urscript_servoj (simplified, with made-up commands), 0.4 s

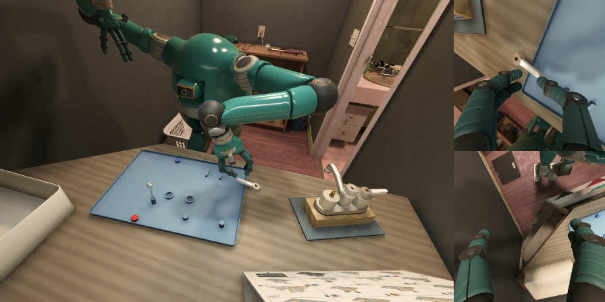R joints 113 89 -46 126 133 -111 -14, 291 -241 310, 0 1 -100, 0 100 1, 126, tips 0 -75 146, 12 74 147, -12 74 147. L joints 78 90 -64 124 -87 105 3, 336 390 68, -25 34 -91, 59 -69 -42, 24, tips 0 21 146, 12 -20 147, -12 -20 147. Torso joints 447. Base. Camera 783 594 545, -67 -39 -63, -55 83 7
right: servoj([1.9789, 1.5463, -0.8073, 2.1944, 2.3161, -1.9310, -0.2475])
right: rq_move(0)
right: set_thumb([0.000, -0.075, 0.146])
right: set_index([0.012, 0.074, 0.147])
right: set_middle([-0.012, 0.074, 0.147])
left: servoj([1.3699, 1.5686, -1.1231, 2.1572, -1.5260, 1.8405, 0.0596])
left: rq_move(207)
left: set_thumb([0.000, 0.021, 0.146])
left: set_index([0.012, -0.020, 0.147])
left: set_middle([-0.012, -0.020, 0.147])
set_torso([0.447])
set_base([0.000, 0.000, 0.0000])

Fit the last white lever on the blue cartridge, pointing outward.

right: servoj([1.9833, 1.5470, -0.8051, 2.1932, 2.3190, -1.9334, -0.2461])
left: servoj([1.4783, 1.4683, -1.2860, 2.2162, -1.6421, 1.9063, -0.0580])
left: set_index([0.012, -0.019, 0.147])
set_torso([0.446])
